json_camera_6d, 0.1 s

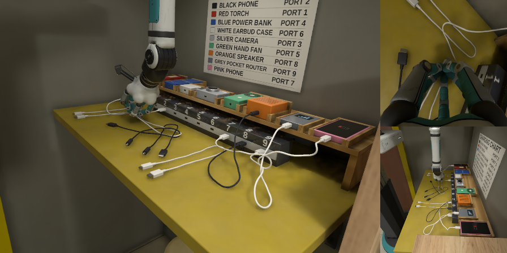R -193 -57 902, -45 53 71, 87 9 49, 8, tips 0 -12 146, 8 -3 144, 7 9 145, -6 11 146, -10 -4 145. Base. Camera 300, 5 -94 -34
{"arm": {"position": [-0.193, -0.057, 0.902], "rotation": [-0.198, -0.840, 0.505, 0.869, 0.088, 0.486], "gripper": 0.008, "thumb": [0.000, -0.012, 0.146], "index": [0.008, -0.003, 0.144], "middle": [0.007, 0.009, 0.145], "ring": [-0.006, 0.011, 0.146], "little": [-0.010, -0.004, 0.145]}, "base": [0.000, 0.000, 0.000]}

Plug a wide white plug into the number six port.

{"arm": {"position": [-0.193, -0.057, 0.902], "rotation": [-0.198, -0.840, 0.505, 0.869, 0.088, 0.486], "gripper": 0.000, "thumb": [0.000, -0.009, 0.145], "index": [0.007, -0.003, 0.144], "middle": [0.006, 0.008, 0.144], "ring": [-0.005, 0.007, 0.144], "little": [-0.007, -0.002, 0.144]}, "base": [0.000, 0.000, 0.000]}
